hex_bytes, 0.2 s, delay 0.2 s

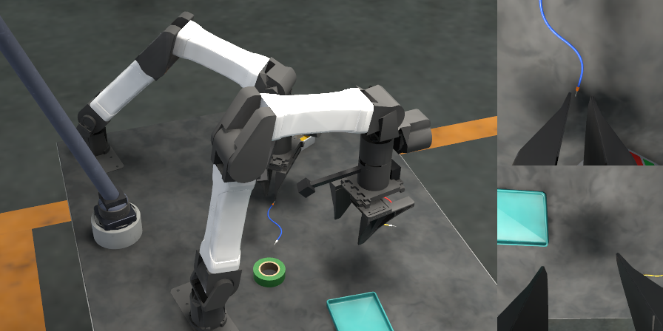R 168 1018 1129, 0 100 1, -47 -1 88, 75. L 30 1117 1348, 2 100 1, -92 1 38, 20. Camera 1152, -1 61 79, 100 2 0

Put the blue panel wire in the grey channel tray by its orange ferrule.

8008008008008008000007F680886B7D27EE7FCBB6
